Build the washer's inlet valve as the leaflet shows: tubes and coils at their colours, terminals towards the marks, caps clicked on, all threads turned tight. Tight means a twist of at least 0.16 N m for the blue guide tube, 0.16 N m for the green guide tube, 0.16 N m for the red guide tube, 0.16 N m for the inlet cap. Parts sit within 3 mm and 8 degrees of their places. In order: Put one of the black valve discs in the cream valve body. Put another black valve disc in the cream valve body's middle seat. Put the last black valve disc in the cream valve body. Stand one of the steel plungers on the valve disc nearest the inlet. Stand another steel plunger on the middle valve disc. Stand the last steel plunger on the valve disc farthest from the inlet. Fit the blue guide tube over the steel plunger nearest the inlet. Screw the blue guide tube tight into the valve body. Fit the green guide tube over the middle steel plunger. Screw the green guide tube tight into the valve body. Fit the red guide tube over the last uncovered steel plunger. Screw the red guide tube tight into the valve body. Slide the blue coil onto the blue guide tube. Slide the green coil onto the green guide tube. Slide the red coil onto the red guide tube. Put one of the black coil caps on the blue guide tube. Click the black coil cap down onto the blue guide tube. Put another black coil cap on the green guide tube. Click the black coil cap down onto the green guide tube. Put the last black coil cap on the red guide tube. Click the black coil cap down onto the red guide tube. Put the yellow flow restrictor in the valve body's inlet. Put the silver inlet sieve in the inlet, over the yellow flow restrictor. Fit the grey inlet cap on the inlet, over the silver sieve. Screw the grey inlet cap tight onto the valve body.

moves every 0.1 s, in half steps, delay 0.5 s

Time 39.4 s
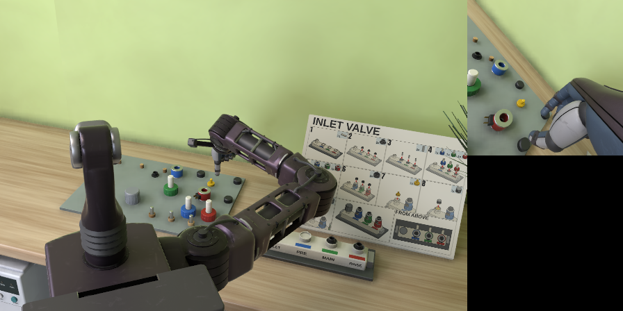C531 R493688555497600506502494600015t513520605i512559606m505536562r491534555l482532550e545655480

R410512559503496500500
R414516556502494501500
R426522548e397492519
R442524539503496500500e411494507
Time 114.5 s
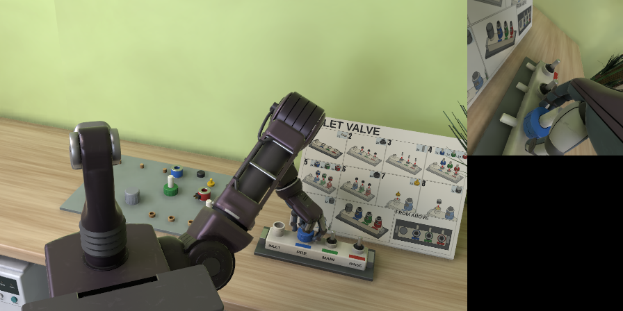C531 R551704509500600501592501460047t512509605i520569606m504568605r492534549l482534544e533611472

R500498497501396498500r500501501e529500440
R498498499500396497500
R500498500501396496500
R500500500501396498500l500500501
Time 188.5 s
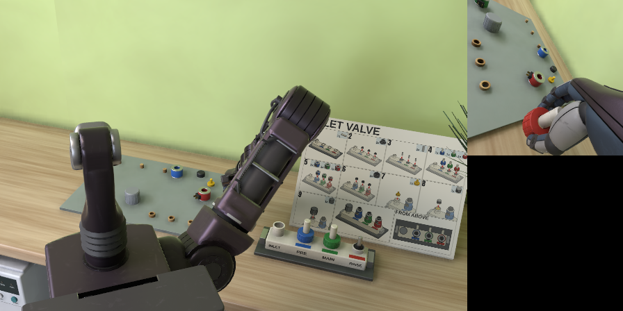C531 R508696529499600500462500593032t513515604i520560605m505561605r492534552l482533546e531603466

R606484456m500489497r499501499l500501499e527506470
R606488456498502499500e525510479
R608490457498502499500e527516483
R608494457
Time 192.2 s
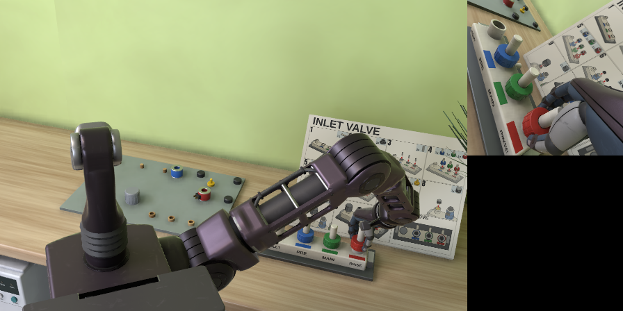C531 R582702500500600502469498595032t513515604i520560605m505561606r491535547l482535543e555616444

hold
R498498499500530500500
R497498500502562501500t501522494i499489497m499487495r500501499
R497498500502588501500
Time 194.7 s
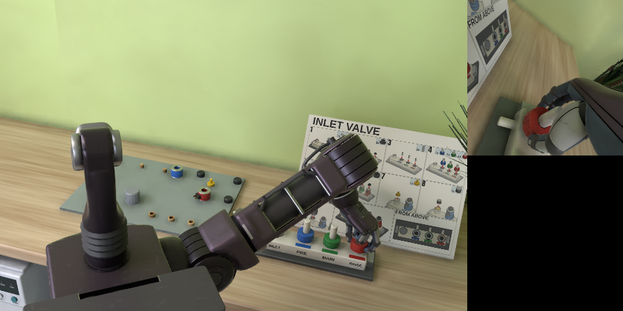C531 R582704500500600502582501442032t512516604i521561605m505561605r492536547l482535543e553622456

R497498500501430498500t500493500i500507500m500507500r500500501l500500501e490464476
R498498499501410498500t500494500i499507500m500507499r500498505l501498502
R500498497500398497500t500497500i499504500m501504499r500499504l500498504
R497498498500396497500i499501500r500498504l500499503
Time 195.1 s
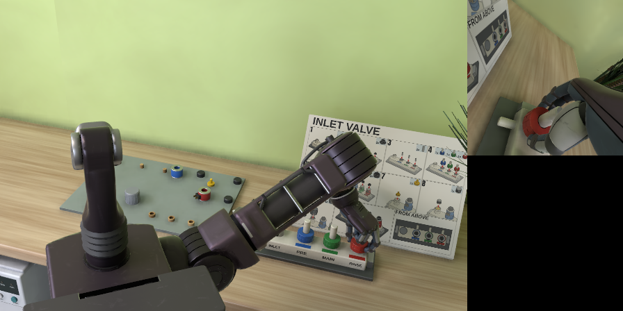C531 R583704500500600502582501442034t513515604i521561605m504562606r492536547l482535543e553621457

R497498498501398498500m500499500r500500504l500500502
R498500499501398498500r500499504l500501503
R498500499500396497500r500501503
R498498499500398497500r500500502l500500501
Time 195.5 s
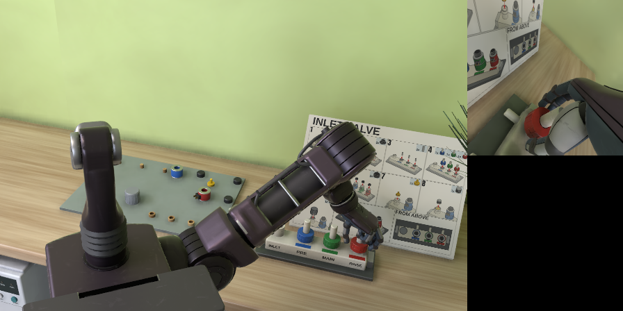C531 R582704501500600502599501483046t512510604i521568605m505569606r492535548l482535544e550614453

R497498500501396498500l500500501
R497500500501398498500
R497500500501398498500e520534502
R497500500501398498500l501499501
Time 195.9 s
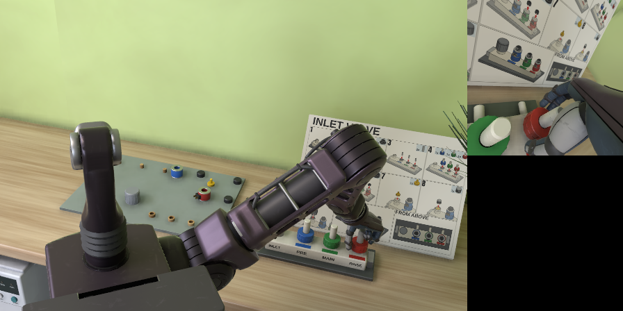C531 R582704500500600502583499555048t512509604i520569605m505569605r492534554l482533547e552611441

R498500499500398497500
R497498500500396497500
R496498502498404499500
R496500499498416499500
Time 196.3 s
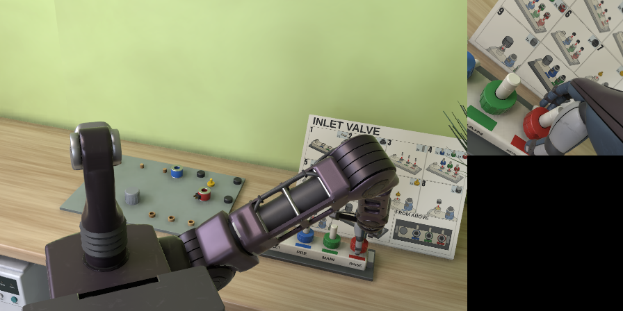C531 R582704500500600502524498597048t512509604i520569605m505569605r492534555l482534549e554613437

R496500499500440500500
R496500499500472500500
hold
hold
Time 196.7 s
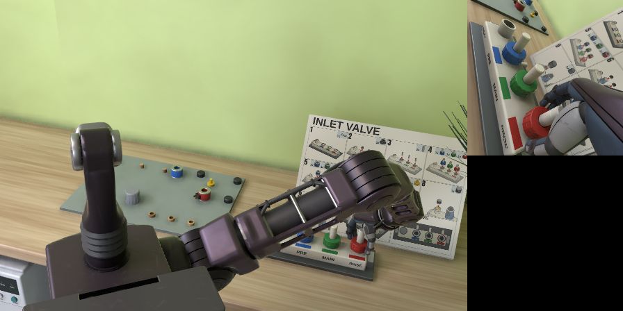C531 R583704500501600503451498587048t512509604i520569605m505569605r492534556l482533550e559622440

hold
hold
hold
R496498502
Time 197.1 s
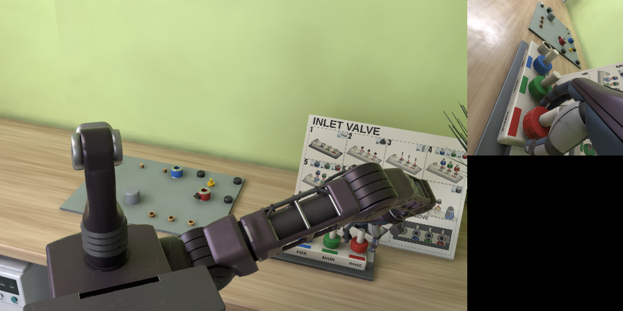C531 R583704500500600502419499558048t512509604i520569605m505569605r492534556l482533550e561631446

hold
hold
R497500500
hold
Rt501505500i500495500m501495500
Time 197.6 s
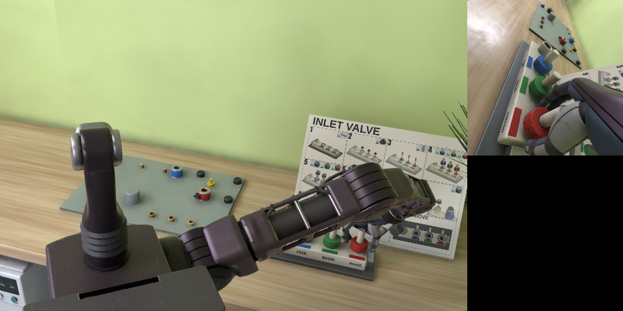C531 R582704500500600502419499559048t512509604i520569605m505569605r492534556l482533550e561631446

R500498500
Rt500505500i500495500
Rt500504500i500495500m500495500
Rt500504500i500495500
Rt500504500i500498500m500495500
R498500499500506500500i499498500m500499500
R498500499499530502500t501513498i499494499m500495499r500500498l500500498
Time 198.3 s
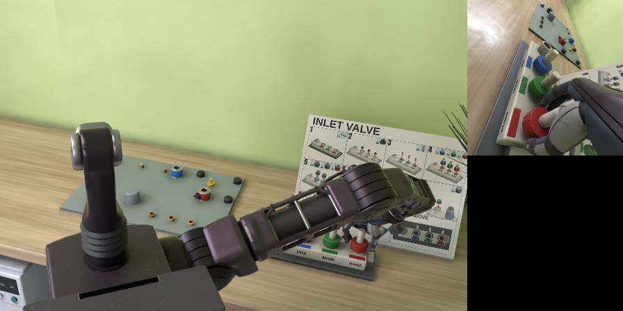C531 R582704500500600502419499559041t513512604i520566605m505566605r492534556l482533550e561631446

R498500499499558502500t502521495i498490498m499491497
R497498500502582501500t503522494i499489497m499490496r500500497
R497498500502596501500t503523494i498487497m499488496l501500498
R497498500500602503500m500489497r500500498
R497498500500602503500r500500498l501500498
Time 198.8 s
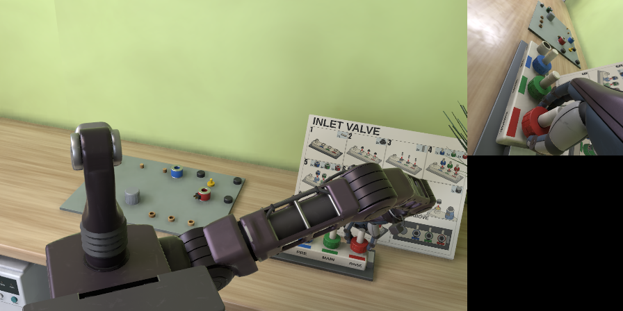C531 R583704501500600502420499560035t512514605i520563605m506562605r492534556l482533550e561631446

R497498500500602503500r500500498l500500498
R497498500499602502500
R496498502499602502500t504523494r500500498l500500498
R496498502500602500500
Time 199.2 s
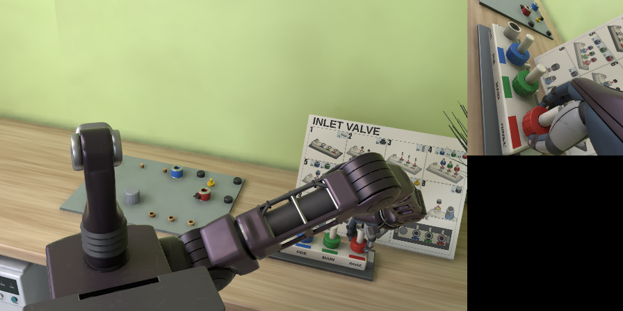C531 R583704500500600502462498593032t512516604i521562605m505561605r492534553l482533548e559621439

R498498503500602500500
R498498503500602503500r500501498l500501499e484500555
R498498503500602503500
R498498503500604500500
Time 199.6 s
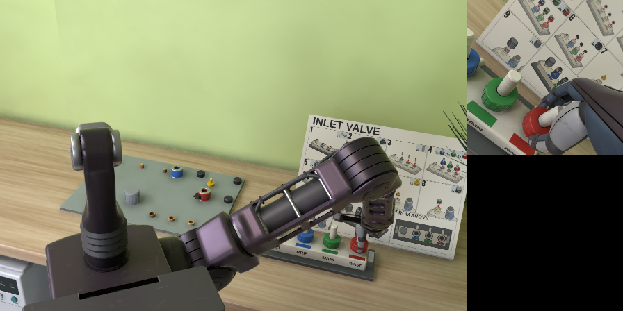C531 R583704500499600502535498594032t511516604i520561605m505561605r492533551l482533545e554612437

R498498503499604502500
R498498503500600503500
R498498503500590503500r499501499l500501499e500536547
R498498503502574501500e489524549
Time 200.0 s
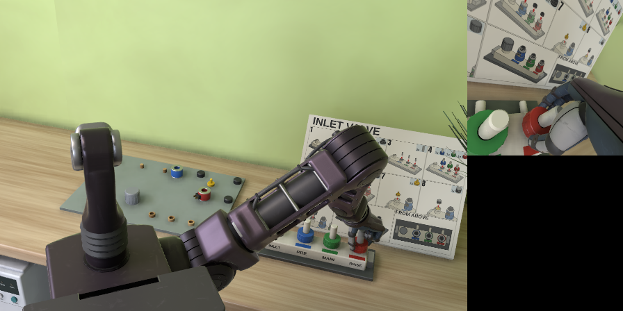C531 R583704500499600502589500546032t511516604i520561605m505561605r492534549l482533544e551610443

R498500503502546501500
hold
hold
Rt503518496i499490498m500492497r500501500
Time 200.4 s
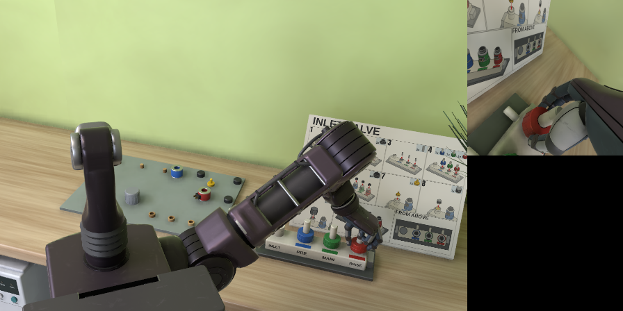C531 R583704500500600502596501474032t512516604i520561605m505561605r492534548l482534543e550615454

R498498503500494500500t501506499i500497499m500497499
R498498503501470498500t500499500i500501500m500501500r500499500
R500498503501442498500t500497500i500503500m500503500r500499500e494474481
R499498502501418498500t500495500i500505500m500505500
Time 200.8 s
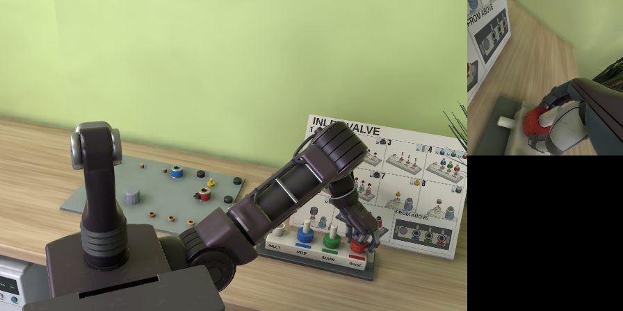C531 R582704500500600502581501441032t512516604i520562605m505561605r491535547l482535543e549619460

R499498502500402497500t501493500i500507500m501507500r500500503l500499503
R497498500500396497500i500505500r500499503
R497498498501396498500t501498500m500503500r500499506l500498505
R497500498501398498500l500499503
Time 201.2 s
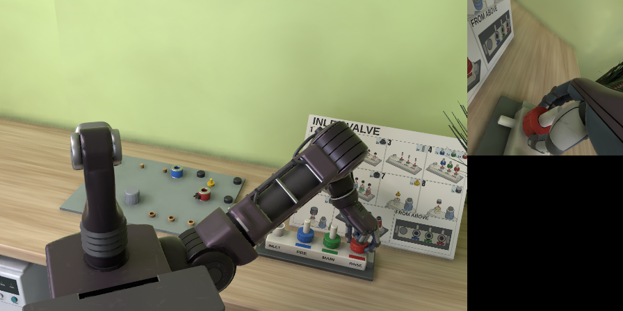C531 R582704500500600502585501448034t512515604i521563605m505562605r491536547l482535543e549618460

R498500499501396498500l500500501
R498500499500396497500r500500502l501500501
R498498499500396497500r500500502l501500501
R498498499500398497500
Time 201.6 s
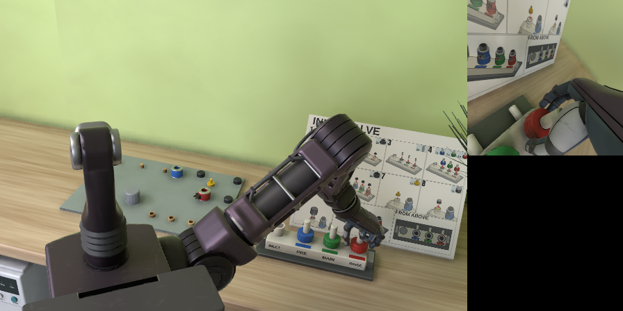C531 R583704501500600502599500511047t512509605i520569605m505569605r491534549l482534545e548611452

R497500500501398498500l500500501
R497500500501396498500l500500502
R497500500501396498500e527552510
R497498500500396497500
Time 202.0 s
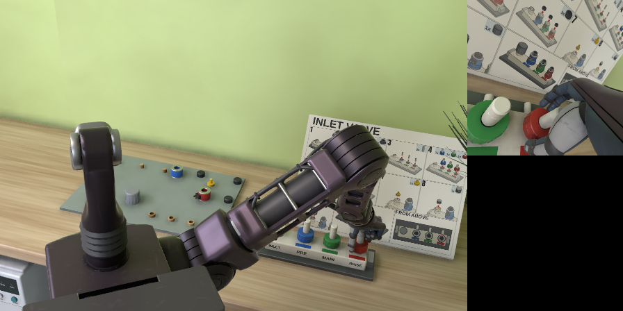C531 R583704501500600502565499576048t513509604i520569605m505570605r492534554l482533547e552610440

R496500499498398499500
R496500499498408499500
R496500499500426500500
R496498499500456500500
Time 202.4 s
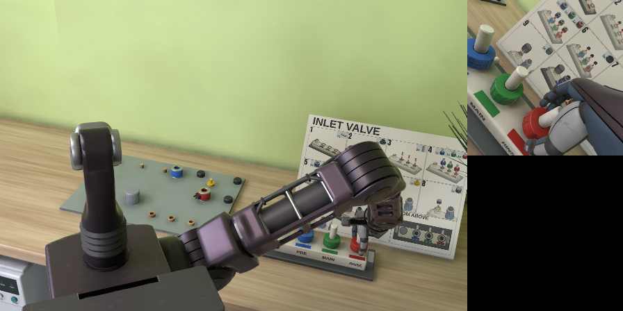C531 R583704500500600502497498600048t513509605i520569605m505570605r492534555l482533549e557616437

hold
hold
hold
R497500500t500505500i499495500m500495500
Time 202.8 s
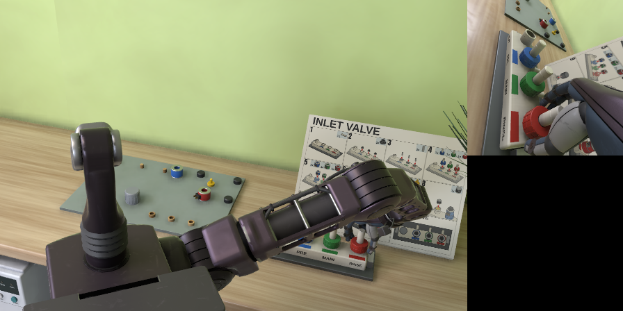C531 R583704500500600502432498573048t513509605i520569605m505570605r492534555l482533550e561628442

hold
Rt500505500i500495500
Rt500504500i500495500m500495500
R496498499500502500500t500504500i500495500m501495500
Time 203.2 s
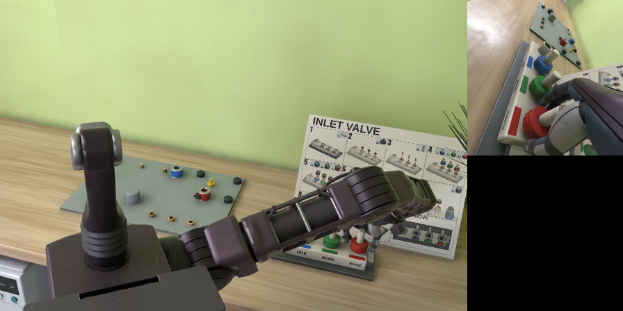C531 R583704500500600503419498558048t513509605i520569605m505570605r492534555l482533550e562632445

R497498500500506500500t500504500i500495500m501495500
R497498500500530500500t500501500i500499500m500499500
R497500500500558500500t501510498i499496499m500496498r500500499l500500499
R497498498500582503500t502519496i499493498m499493497r500500497l500500498
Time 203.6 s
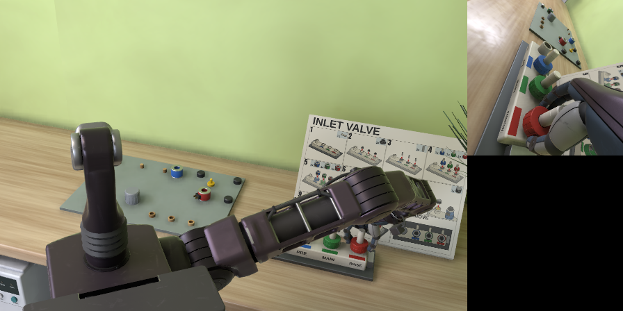C531 R583704500500600502419498558039t513513605i520565605m505565605r492534555l482533550e562632445

R497498498500596503500t504524494i499490498m500490497l501500498
R497498500500604503500i499490498l501500498
R496498502500604503500t504523494i499488498m500489497r500500498l501501498
R496498502500604503500r500500498
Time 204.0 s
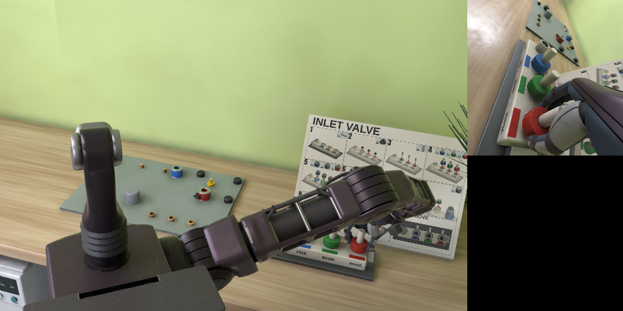C531 R583704501500600502424498565035t512514605i520562606m506562606r492534555l482533550e561630444

R496498502499604502500t505523494r500500498l500500498
R496498502499602502500
R496498502502602501500r500500498l500500498
R496498502502604501500e477486552
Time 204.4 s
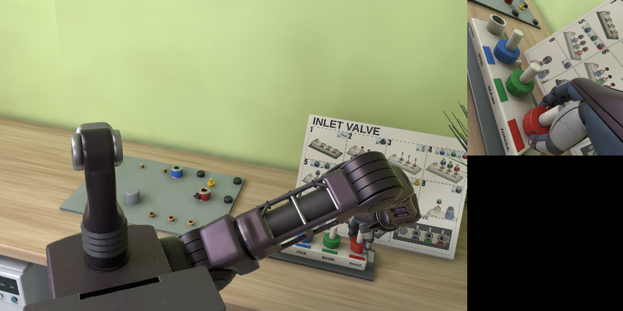C531 R583704500500600502479498598032t511517604i520562605m505561605r492534553l482533548e558619437

R496498502500604503500
R495498504499604502500r500501498l500501498
R496498505499604502500
R496498505500602503500
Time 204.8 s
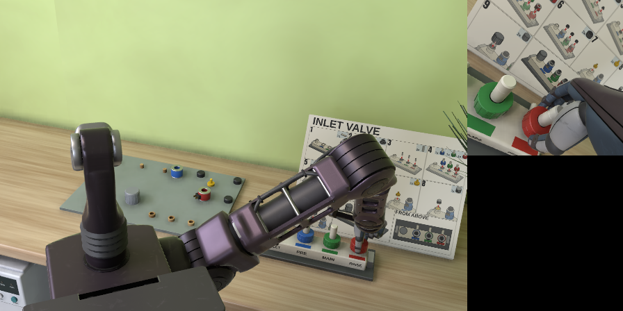C531 R583704500499600502551499586032t512516604i521561605m505561605r492533551l482533546e553611438

R496498505500602503500
R498498503500592503500t505524493i498489497r500501499
R498498503500576503500e501534536
R498498503502544501500
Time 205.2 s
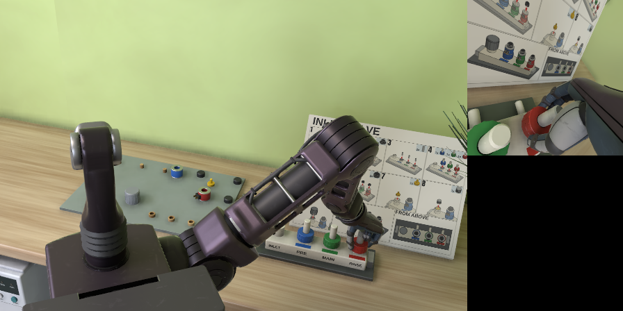C531 R583704500500600502596499528032t512516605i521561606m505560605r492534549l482534544e548609449

R498498503502518501500
hold
hold
R499498504t503518496i499491498m499492498r500501500
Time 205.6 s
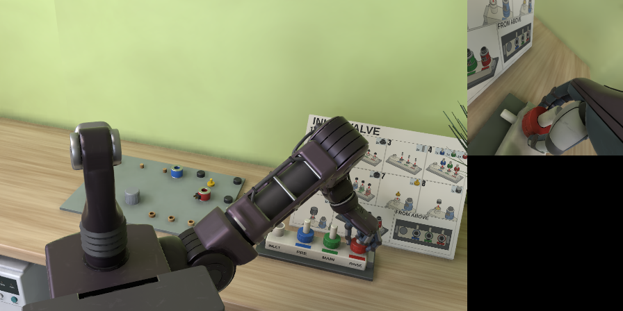C531 R582704500500600502591501459032t512516605i520561605m505560605r492535547l482535543e548616459

R499498504501496498500t501506499i500497499m500497499
R499498504501472498500t500499500i500501500m500501500r500499500
R500498503501442498500t500497500i500503500m501503500r500499500
R500498503501416498500t500495500i500505500m501505500
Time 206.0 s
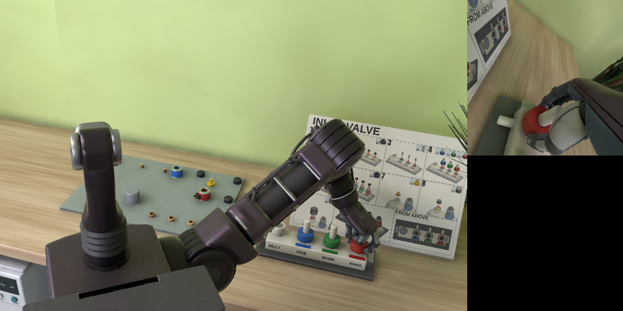C531 R582704500499600502581501442032t513517604i520562605m505561605r492535547l482535543e548618461

R499498502501402498500t500493500i500508500m501508500r500500503l500500502
R496498499501396498500i500505500m500506500r500499503l500499503
R496498499501396498500t500498500i500502500m500503500r500499506l500498505
R497500498500396497500l500499503
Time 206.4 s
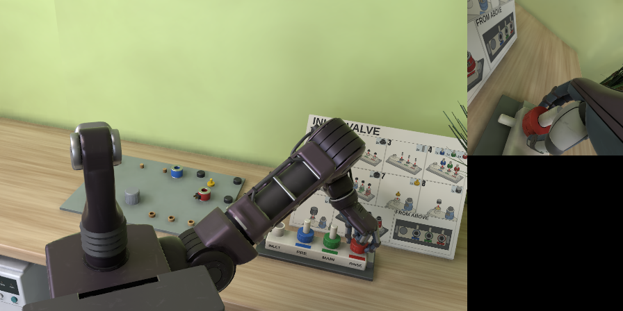C531 R582704500500600502588501452035t513515605i520563605m505562605r492535547l482535543e548617461

R498500499500396497500l500500503
R498500499501396498500r500500503l501500503
R498498499501396498500
R498498499500396497500
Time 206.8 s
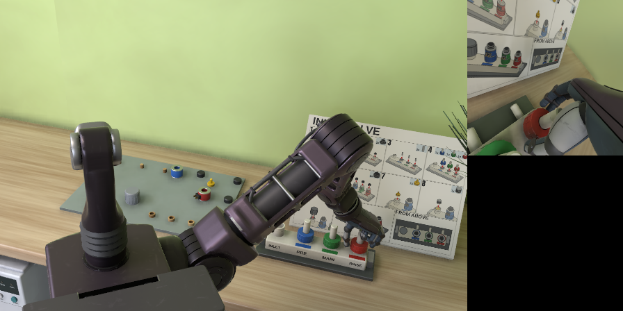C531 R582704500500600502598500520049t513508605i520570605m506569605r492534550l482534545e548610452

R497498500501398496500
R496500502501398498500e528544496
R497500500500398500500
R498500499498398499500
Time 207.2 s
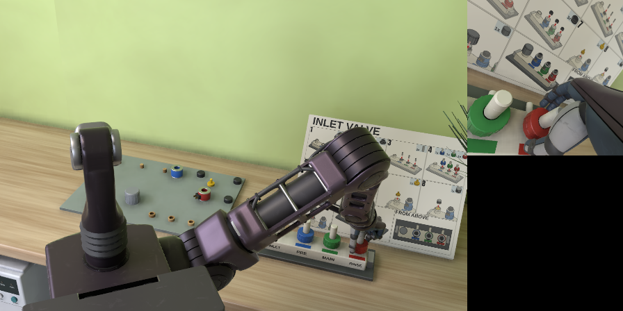C531 R582704500499600502558499582048t513509605i520569605m506569605r492534554l482533549e552610440

R497500500500400497500
R496500502501408498500
R496498499500424500500
R496498499500456500500
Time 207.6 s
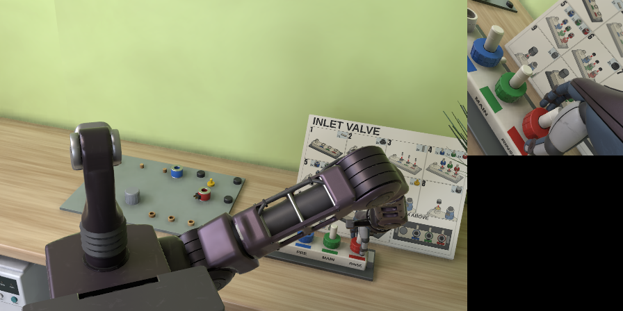C531 R582704500500600502486498599048t513509605i520569605m506569605r492534555l482533550e557617436

hold
R496498499500498500500
hold
R497500500
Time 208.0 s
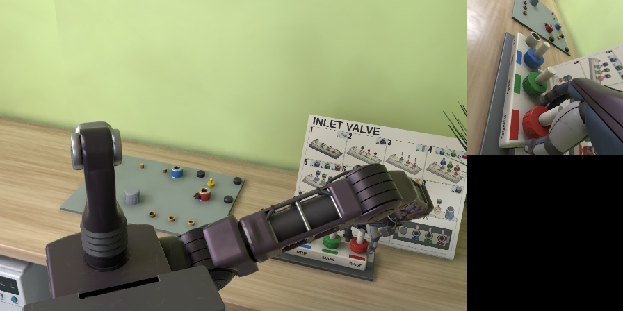C531 R583704500500600503427498568048t513509605i520569605m506569605r492534555l482533550e561628442

Rt500505500i500495500m500495500
hold
Rt500505500i500495500m500495500
R497498500500502500500t500504500i500495500m500495500
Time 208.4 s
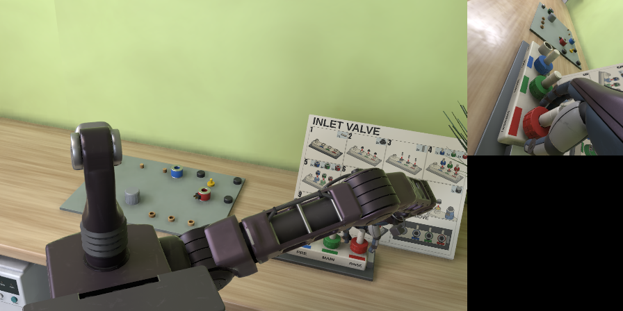C531 R583704500500600503418498558048t513509605i520569605m506569605r492534555l482533550e562632445

Rt500504500i500495500m500495500
R497500500t500501500i500495500m500495500
R497500500498502499500t500505499i500498499m500498499
R497500500498512499500t501514497i499495499m499495498r499500498l500500498
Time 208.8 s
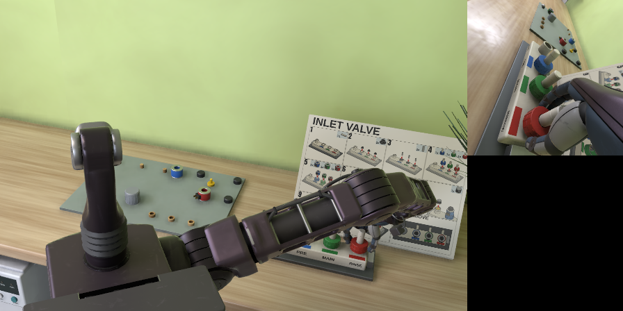C531 R583704500500600503419498558040t513513605i520565605m506565605r492534555l482533550e562632445

R498500499500522500500t501523495i499491498m499492497
R498498499502532501500t502523494i498490498m499490497r500500497
R497498500500536500500t502523494i499489498m500489497l501500498
R497498500500538500500t502515497i499492499m500491498r500500498
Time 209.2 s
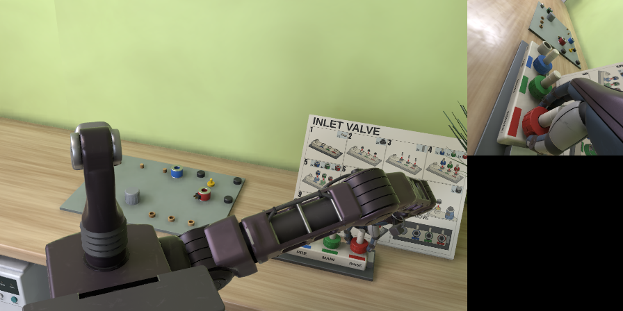C531 R582704500500600503419498559036t513514605i520562606m506562606r492534555l482533550e562632445

R497498500500538500500r500500498l501500498
R497498500501540498500t502516497r500500498l500500498
R497498500500540497500m500492498r500500498
R497498500500538500500
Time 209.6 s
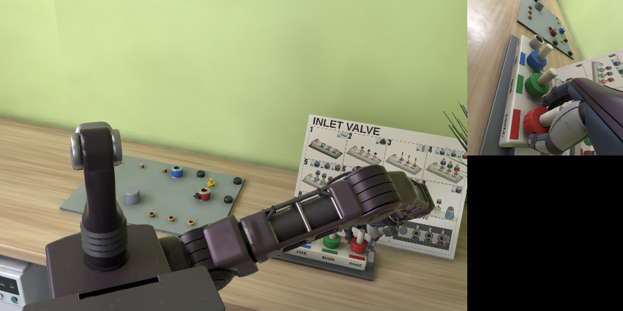C531 R583704500500600502430498572033t513516604i520562605m505562605r492534553l482533548e562629443

R497498500500538500500r500500498l500500498
R497498500500538500500
R497498500500538500500
R497498500500538500500
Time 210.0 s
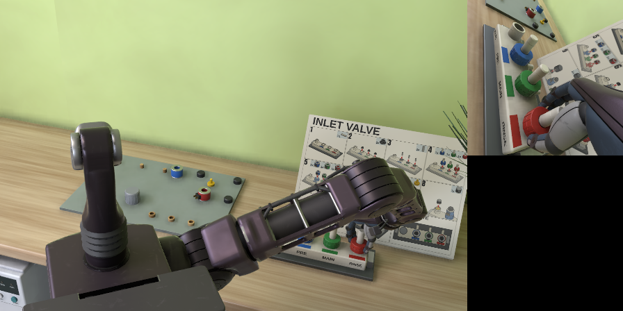C531 R582704500501600502453498588033t513516605i520561605m505562605r492533551l483533546e560624439

R497498500500540500500r500501499l500501499
R497498500500538500500
R497498500500538500500
R497498500500538497500
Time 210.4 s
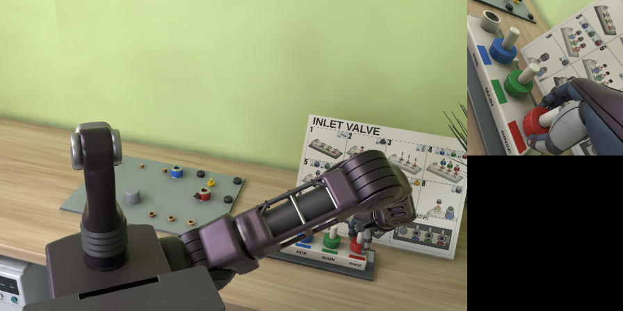C531 R582704500501600502479499598033t512516605i520561605m506562605r492533549l482533544e558619437

R497498500500538497500r499501500l500501500
R497498500500538500500
R499498502500538500500
R497498500500538500500
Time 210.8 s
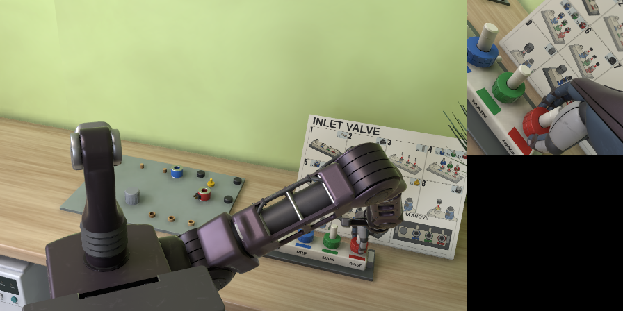C531 R582704500501600501507499600033t512516605i520561605m506562605r492534548l482534543e556615436

R497498500500538500500t503517496r500501499
R497498500500538500500
R497498500500540500500
R497498500500540500500e485492531
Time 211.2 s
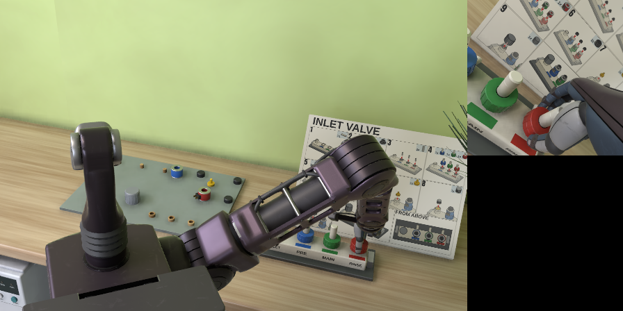C531 R582704500502600501534499594033t512516605i520561605m506562605r491535548l482535543e554612437

R497498500500538500500
R497498500498538499500
R497498500498538499500
R497498500500538500500
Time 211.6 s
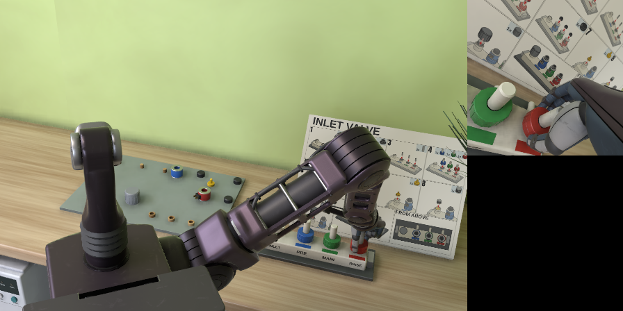C531 R583704500502600500559499581033t513516605i520561605m506562605r491536547l482535543e552610440

R497498500500538500500
R499498502500540500500t503518496i498492498m499491497
R499498502500538500500t503517496m499492497e484502533
R497498500501538498500t503519496i498491498m500491497
